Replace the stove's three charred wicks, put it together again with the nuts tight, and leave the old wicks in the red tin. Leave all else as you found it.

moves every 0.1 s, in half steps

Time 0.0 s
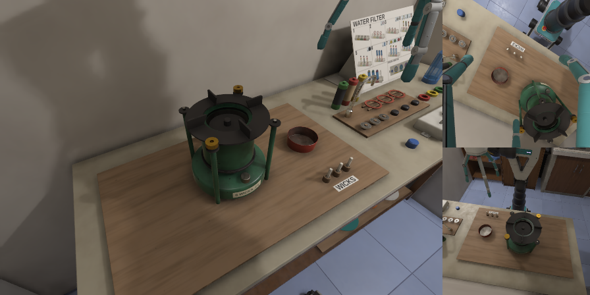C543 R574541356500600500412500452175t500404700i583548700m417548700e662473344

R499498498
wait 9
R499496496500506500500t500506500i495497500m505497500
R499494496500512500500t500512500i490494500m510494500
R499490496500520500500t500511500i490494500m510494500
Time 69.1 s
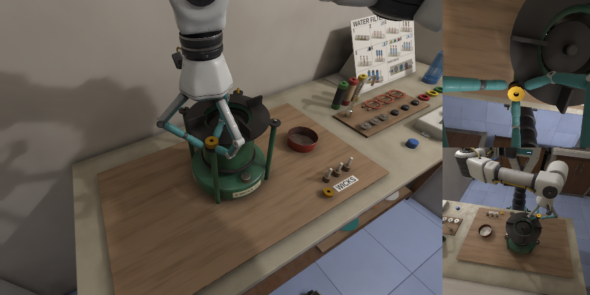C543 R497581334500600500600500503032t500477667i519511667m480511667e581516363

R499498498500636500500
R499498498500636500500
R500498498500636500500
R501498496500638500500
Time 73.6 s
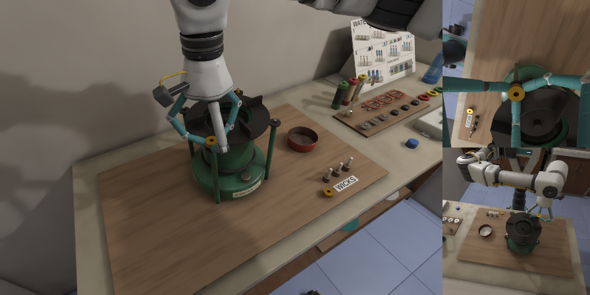C543 R497581334500600500460500592020t500483666i514509667m485508667e580520363

R499496498500362500500
R499496498500364500500
R499496498500364500500
R499498498500370500500
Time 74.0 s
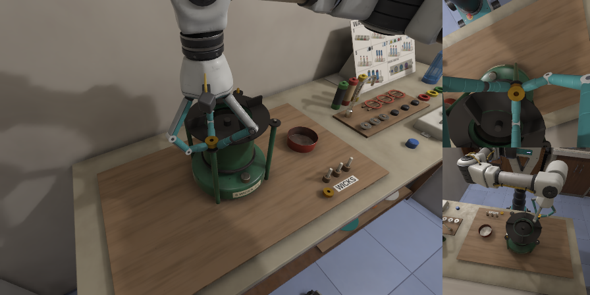C543 R497581334499600500406500534020t500483666i514508667m486508666e580522363

R499498498500408498500
R499496498500452498500
Rt500507497i491493495m510496495
hold
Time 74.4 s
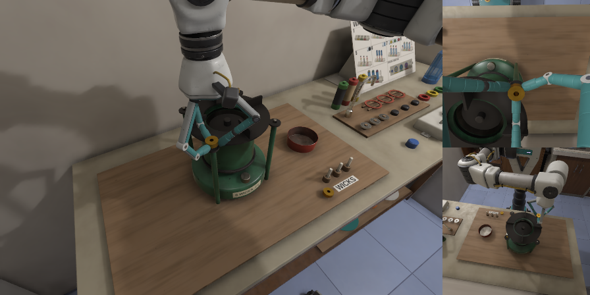C543 R497581334500600500400500504021t500483667i515508667m486508667e579522363

Rt500508496i490493494m511495494
hold
Ri489494494m510494494
hold
R499496496
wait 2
R499496496500502500500t500504498i495497497m505497497
R499496496500504500500t500500499i499500500m501500500
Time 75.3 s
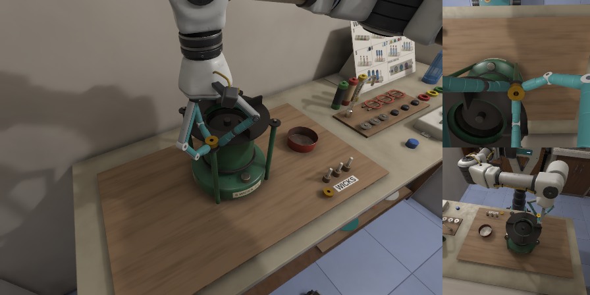C543 R497581334500600500400500505022t500482667i515508667m485508667e579522363

R499496496502512500500t500499500i501500500m499500500
R499498496502524500500t500499500i501501500m499501500
R499498496500550500500t500498500i502501500m499501500
R499498498500576500500t500497500m498501500
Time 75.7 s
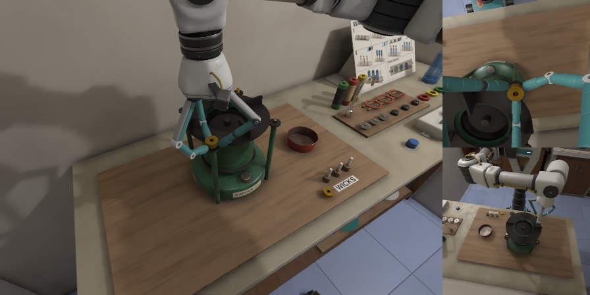C543 R496581334500600500403500524027t500480667i517509668m483510668e579522363

R499498498500604500500t500497500i503502500m497501499
R500498498500622500500t500499500
R500500498500632500500m498501500
R500500498500636500500e506490501
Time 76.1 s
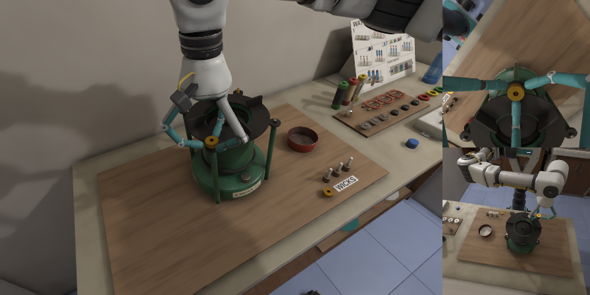C543 R497581334500600500443500582032t500478667i520511668m481511667e580521363

R499500498500636500500t500499501
R499498496500636500500t500499500
R499498498500636500500
R499498498500636500500
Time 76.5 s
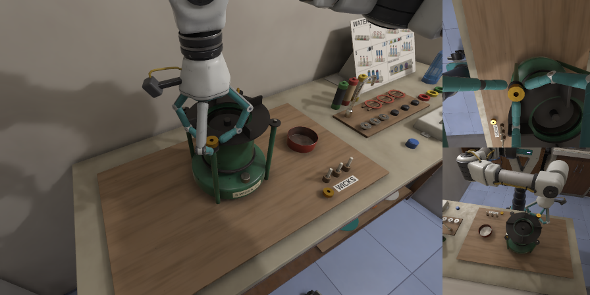C543 R496581334500600500520500598033t500477667i520511668m480511667e580519363

R499498498500638500500
R499498496500638500500
R499498496500638500500
R500498498500636500500
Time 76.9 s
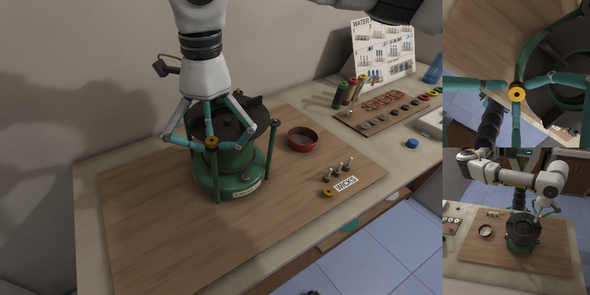C543 R496581334500600500586500552033t500477667i520511668m480511667e580518363

R500498498500636500500
R500498498500636500500e504484499
R499498496500636500500
R499498496500636500500
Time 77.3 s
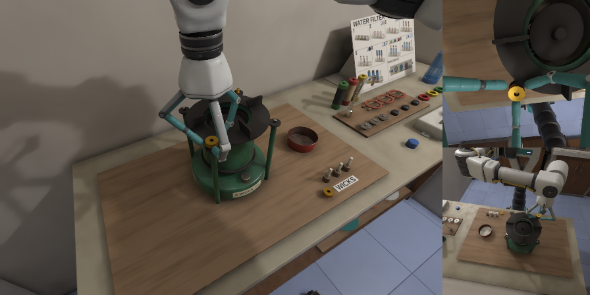C543 R496581334500600500596500473033t500477667i520511668m480511667e581515363

R499498496500638500500
R499498498500638500500
R499498498500638500500
R499498498500636500500
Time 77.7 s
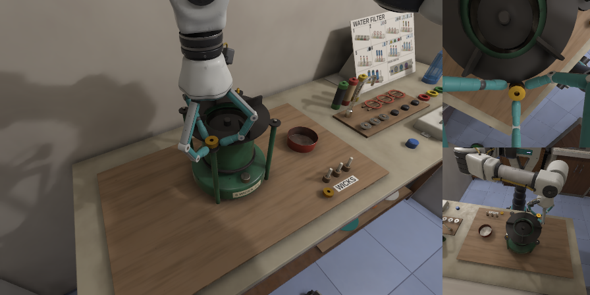C543 R496581334499600500546500411033t500477667i520511668m480511667e581512362

R501498496500636500500
R501498496500636500500
R499498498498636500500
R499498498498636500500e501480494
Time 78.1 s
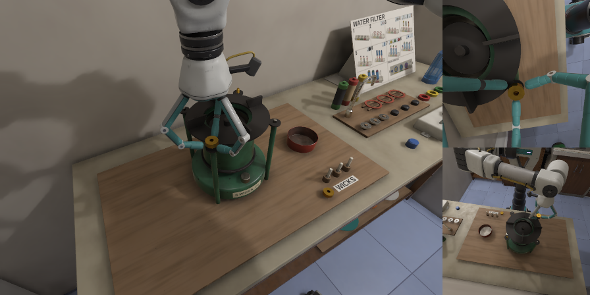C543 R496581334499600500467500406033t500477667i520511668m480511667e581510362

R499498498498638500500
R499498498500630500500
R500498498500592500500
R501498496
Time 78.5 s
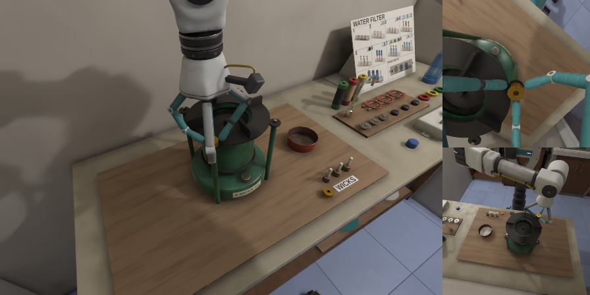C543 R496581334500600500415500448033t500477667i520511668m480511667e582506360

hold
R499498498
hold
Rt500502500i497499499m502499500
Rt500505500i495498499m504498500
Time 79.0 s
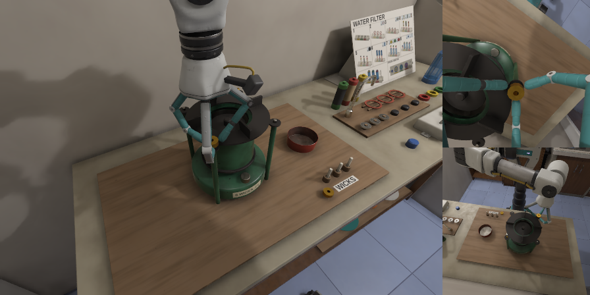C543 R496581334499600500413499450030t500478667i518511667m481511667e582505360

R499498498500496498500i496498500
R499498496500488498500t500505500i496498500m504498500
R499498496500476500500t500499500i501500500m504498500
R499498498500450500500t500501500i500499500m501500500
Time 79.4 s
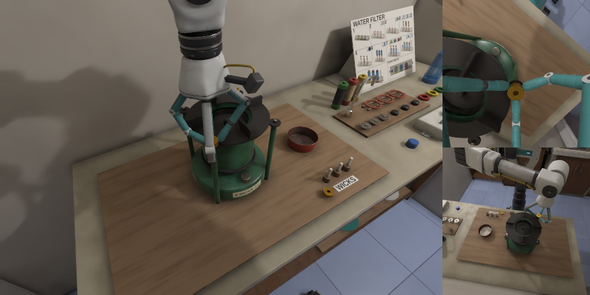C543 R496581334500600500418500442025t500480668i516510668m485508668e581506360

R499498498500424500500t500506497i494496497m505497497
R499500498502396500500t500511494i489493494m510495494
R499498496502378500500
R501498496500368500500
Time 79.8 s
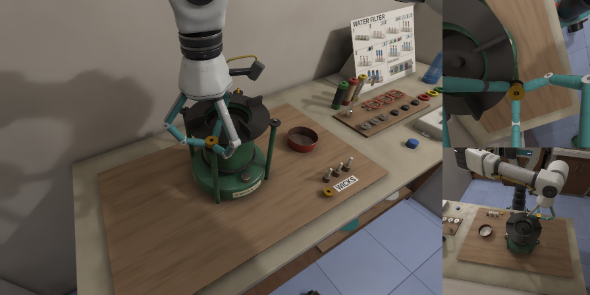C543 R496581334500600500467500406021t500483666i515510667m486508666e581508361

R501498496500364500500i489492494m510496495
R500498498500364500500t500510495i488490493m512495494
R499498498502364500500t500512494i487490492m513494493
R499496498502364500500i486489491m514493492
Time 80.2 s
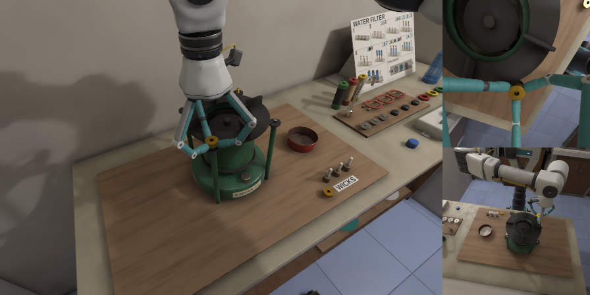C543 R496581334500600500546500411021t500483666i515510667m486507666e581512362

R499498498502364500500
R500496498500362500500
R500496498500362500500e500510502
R499498498500362500500
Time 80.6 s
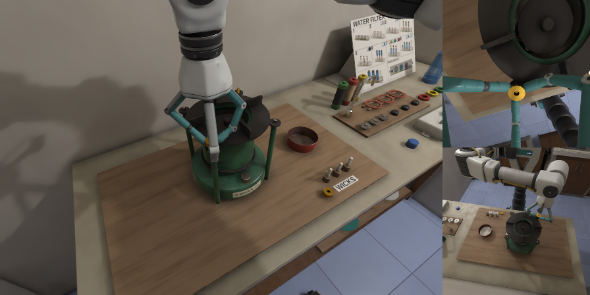C543 R497581334500600500596500473021t500483666i514510667m486507666e581515363

R499496498500364500500
R498498500500364500500i486488491m514495492
R498498500500364500500
R498498500500364500500
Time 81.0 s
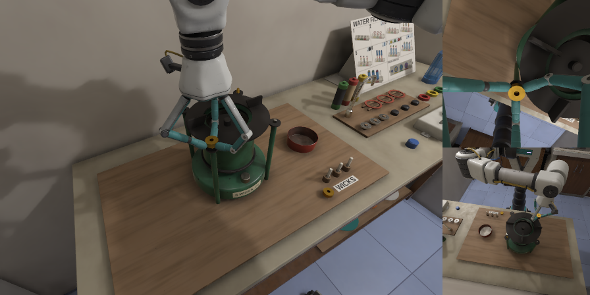C543 R497581334500600500586500551021t500483666i514510667m486508666e580517363

R498496500500364500500
R496496499500364500500
R497498497500362500500
R497498497500362500500i487487491m515495492
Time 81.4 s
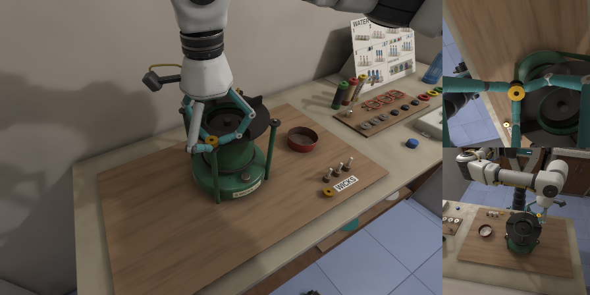C543 R497581334500600500521500598021t500483666i514510667m486508666e580519363

R497498497500362500500
R497496497500364500500
R497496497500364498500
R497496495500364498500
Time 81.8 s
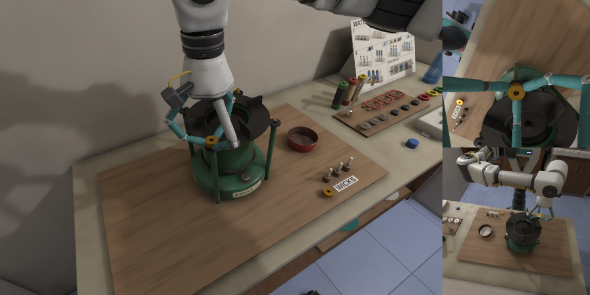C543 R497581334500600500443500582021t500483667i515509667m487509666e580521363

R497498495500362498500
R497498495500362500500
R497498495500370500500
R497498495500408500500
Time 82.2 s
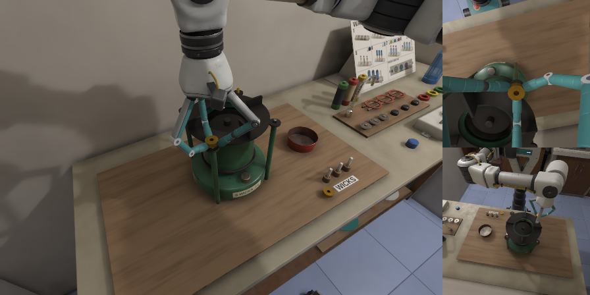C543 R497581334500600500402500517021t500483667i515509667m487509666e580522363

Rm512493493
hold
hold
hold
Rt500509495i490491494m510495495
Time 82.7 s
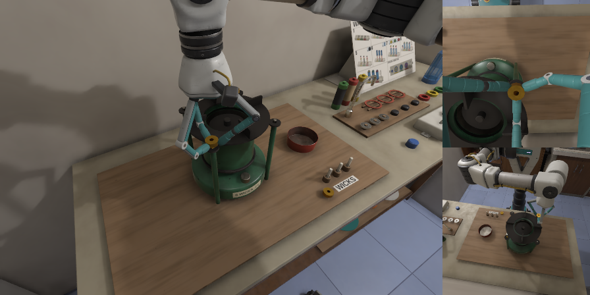C543 R496581334500600499400500505021t500483667i515509667m487509666e579522363

R499496494502506500500t500503498i496497498m503498498
R499496494502514500500t500499500i500500501m500500501
R499498496500524500500t500499500i501501500m499501500
R499498496500548498500t500499500i502501500
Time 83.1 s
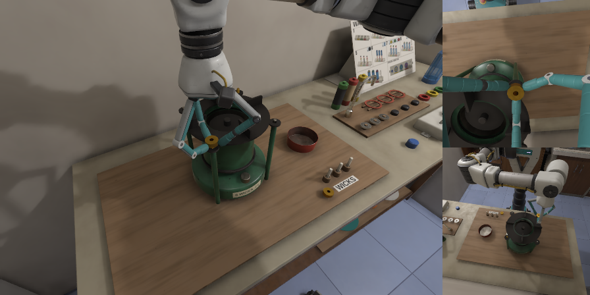C543 R496580334499600500401500514025t500480667i516510667m484510667e579522363

R499500498500576498500t500498500m499501499
R499498496500604498500t500497500i503501500m498501500
R501498496500622500500m498501500
R500498498500632500500t500499500i502501500m498501500
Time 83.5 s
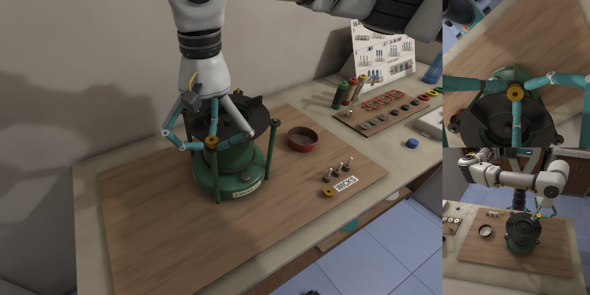C543 R496580334500600500427500569031t500477667i519511667m483511667e579521363

R500498498500636500500t500501500
R500498498500636500500e506488501
R499498498500636500500t500500501m499500500
R499498498502636500500t500499500m499500501
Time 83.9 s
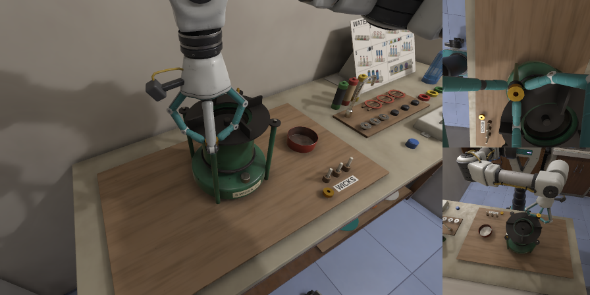C543 R496580334500600500500500600032t500478668i519511667m481511667e580519363

R499498498500638500500m499500501
R501500496500638500500
R501498496500638500500
R500498498500636500500
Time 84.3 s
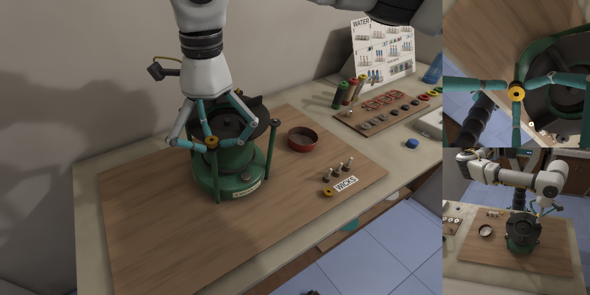C543 R497581334500600500574500568032t500477667i519511667m481511667e580518363

R499498498500636500500
R499498498500636500500
R499498496500636500500
R499498496500636500500
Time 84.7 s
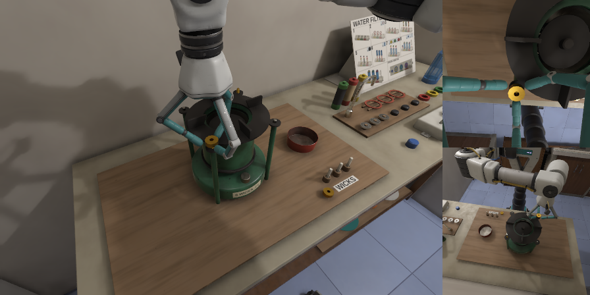C543 R497580334500600500600500493032t500477667i519511667m481511667e581516363

R499498496500638500500
R499498498500638500500e499480496
R500498498500638498500
R499498498500636500500
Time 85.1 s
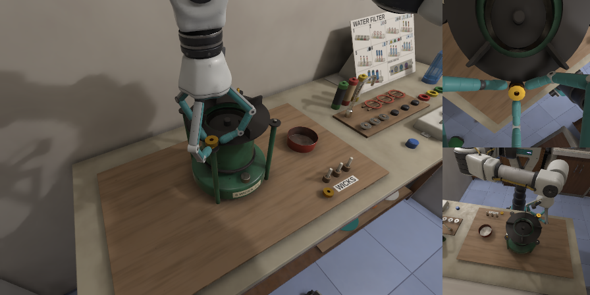C543 R497580334500600500563500422032t500477667i519511667m481511667e581513362

R499500498500636500500
R499498498500636500500
R500498498500636500500
R499498496500636500500
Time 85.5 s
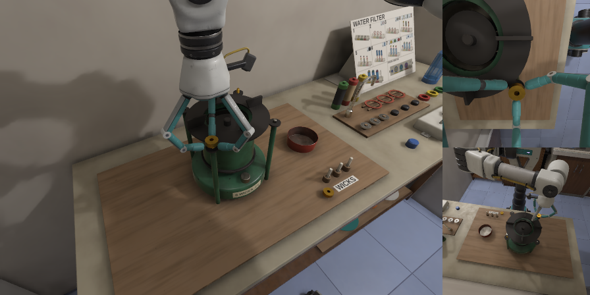C543 R496581334500600500486500401032t500477667i519511667m481511667e581510362

R499498496500636500500
R501498496500638500500
R499498498500630500500
R500498498500592500500
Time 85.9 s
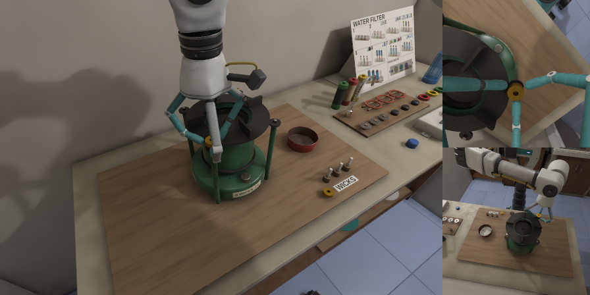C543 R496581334500600500420500440032t500477667i519511667m481511667e581507361

R499498498500548500500
hold
hold
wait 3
R500498498500498500500t500504500i496497500m504497500
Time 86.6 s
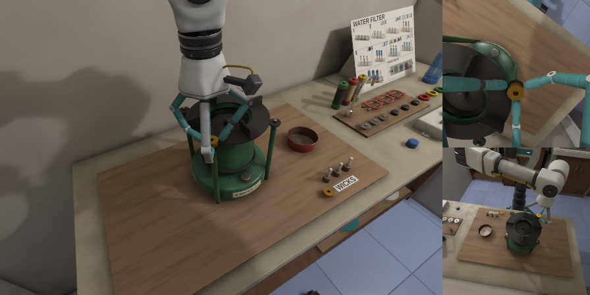C543 R496581334500600500413500451032t500477667i519511667m481511667e581506360

R500498498500494500500
R500498498500486500500t500504500i496497500m504497500
R499498496500476500500t500501500i500501500m504498500
R499498498500452500500t500502499i497498498m503498498
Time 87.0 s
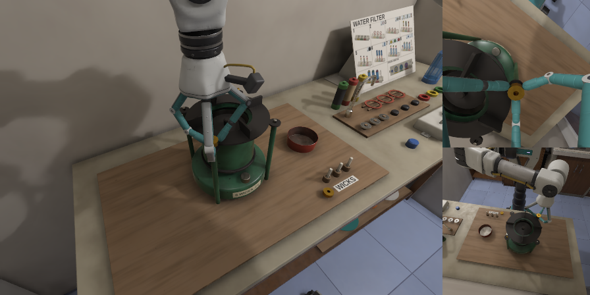C543 R497580334500600500417500445024t500481667i516510668m484508668e582506361

R499498498500424500500t500507496i491494495m508496495
R499498496500398500500t500509495i489493494m511495494
R499496496500380500500
R499496498500370500500m510496495
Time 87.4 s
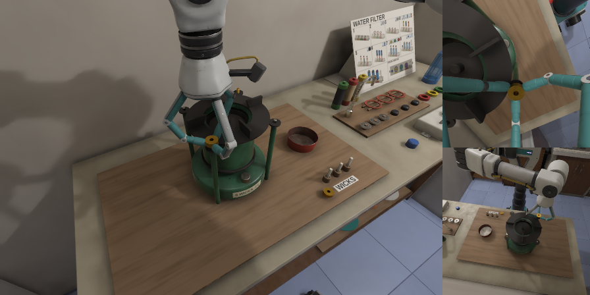C543 R496581334500600500457500410021t500482666i515509667m486507667e581509361

R499496498502366500500t500508496i490493494
R499496498502366500500t500509495i488492493m512495493
R499494498502366500500t500510494i487491492m513494492
R499494498500366500500t500511494i486490492m514494492
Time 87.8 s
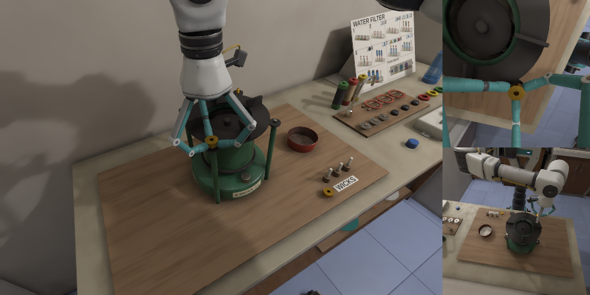C543 R497581334500600500534500406021t500483666i515509667m486508667e581512362

R499494498500366500500
R499494498500366500500t500510495m514493492
R499494498500366500500
R499494498502366500500
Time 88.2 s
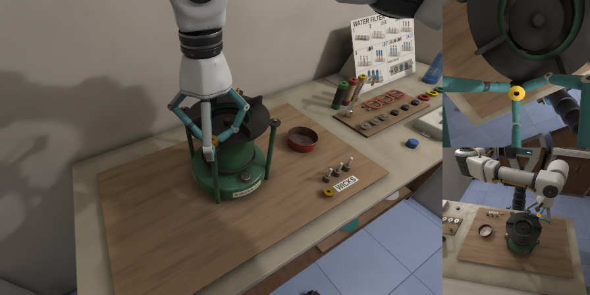C543 R497580334500600500591500459020t500484666i515509667m486508667e580515362

R499494498500366500500
R499492498500366500500e498502500
R499492498500366500500e500502500
R499492498500366500500e501508502
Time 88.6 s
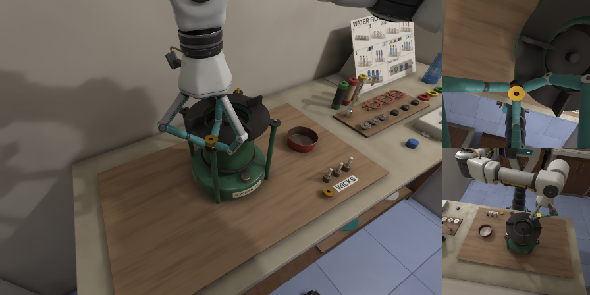C543 R497580334500600500593500537020t500484666i514509667m486508667e580516363

R499496498500374500500e500512502
R499500498500412500500
R499498498500454500500
hold
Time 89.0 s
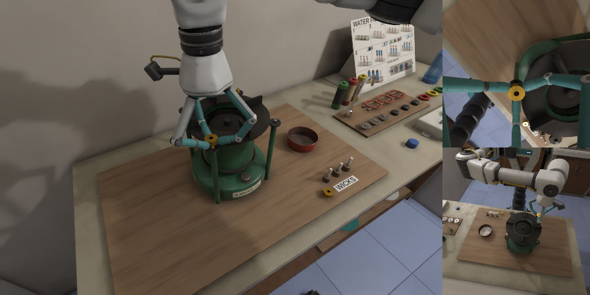C543 R497580334500600500557500582020t500483666i515509667m486508666e580517363

Rt500508496i488491493m512495494
Rt500506497i491493494m510496495
R499494496
R499480496500492500500i490493494
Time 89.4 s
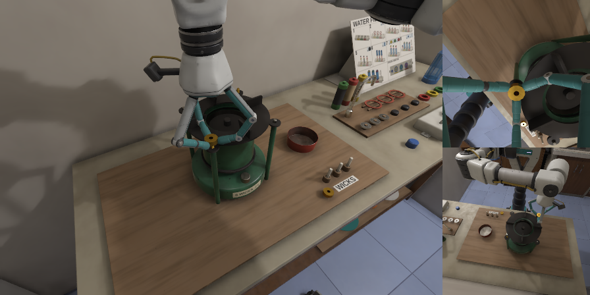C543 R497580334500600500556500583021t500483666i515508667m486508667e580517363

R500464490500484500500
R509458463500480500500
R519468428500478500500
R528498402502478499500
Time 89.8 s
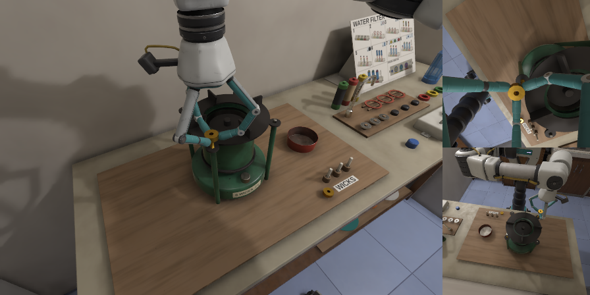C543 R498574329500600499547501588021t500483666i515508667m487508666e580514362

R529530396502478499500
R523570413500478500500
R517600438498478500500
R512618458498478500500
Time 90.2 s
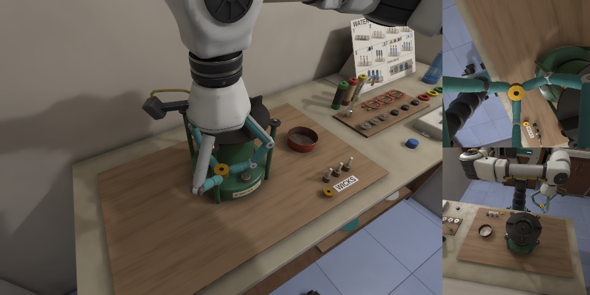C543 R502583314500600500535500594021t500483666i515508667m487508666e577519361

R510624465500478500500
R508624465500476500500
R508624465500476500500
R508624467500478500500
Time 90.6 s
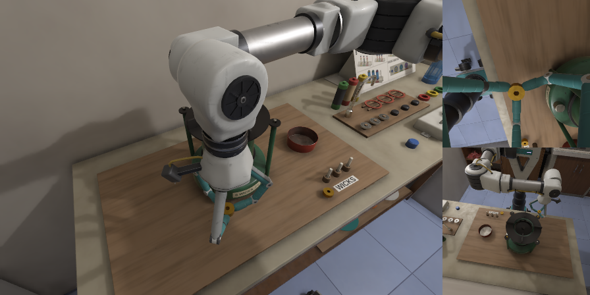C543 R504605308500600500521500598021t500483666i515508667m487508666e575531361

R508622467500478500500
R506614473500478500500
R505602479500478500500
R503578488
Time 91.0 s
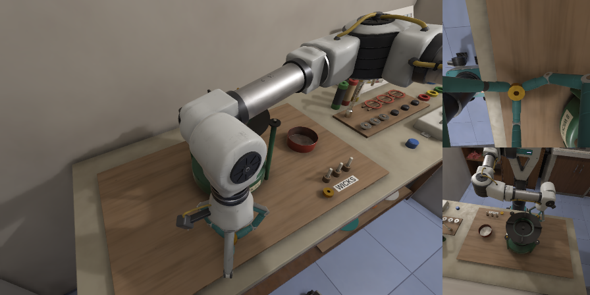C543 R505626304500600500508500600021t500483666i515508667m487508666e573542360

R501552494
R500526498t500506497i489494493m509495495
hold
hold
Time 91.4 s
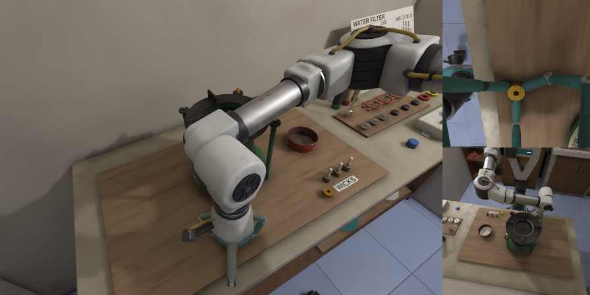C543 R505633303500600500505500600021t500483666i515508666m486508666e573546359

R499498498
hold
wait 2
R499498498500498500500t500503499i495497498m505498498
R499498498500496500500t500501500i499500500m501500500
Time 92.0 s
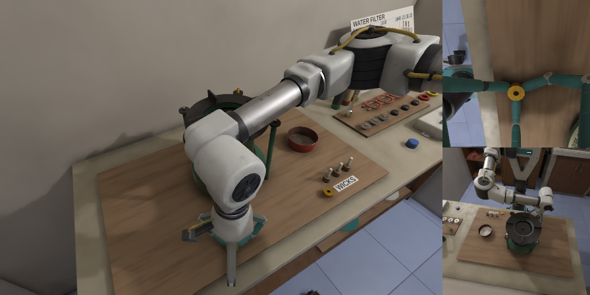C543 R505633303500600500505500600021t500482666i515509666m486508667e573546359

R499498498500494500500t500499500i501500500m499500500
R500496498500494500500t500498500i501500500m499501500
R500480498501492504500t500498499i501500499m498501499
R502460499502488509500t500497500i502501500m498501500
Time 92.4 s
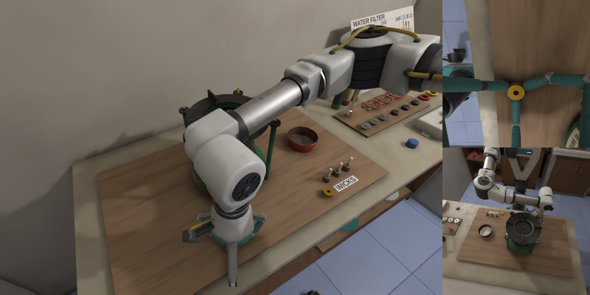C543 R505632303499600500501500600026t500480666i517509667m484509667e573545359

R504428507502486511500t500496500i504503500m495503500
R506404516501484513500t500497501m496503501
R508386529501484513500
R508380535501484513500i501500501
